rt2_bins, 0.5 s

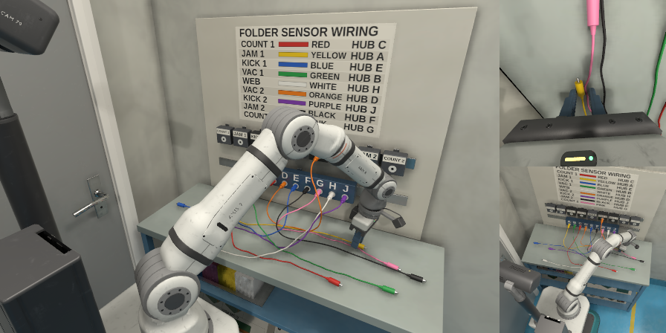R 606 -235 23, 3 17 -98, -99 11 -1, 24. Base. Camera -228 -434 671, 73 53 -43, 58 -82 -3

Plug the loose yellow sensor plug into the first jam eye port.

0 124 131 146 75 111 126 199 128 128 128
